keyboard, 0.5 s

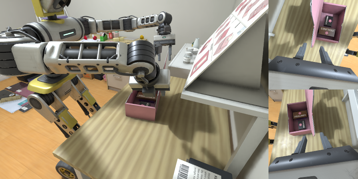R 69 268 419, 27 78 56, 95 -14 -26, 45. L 162 265 753, 0 90 -45, -95 14 27, 45. Base. Camera 473, -1 52 85, 100 1 0

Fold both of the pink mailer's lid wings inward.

R> d7 f16 w12 q1 L> d1 f18 s10 e1
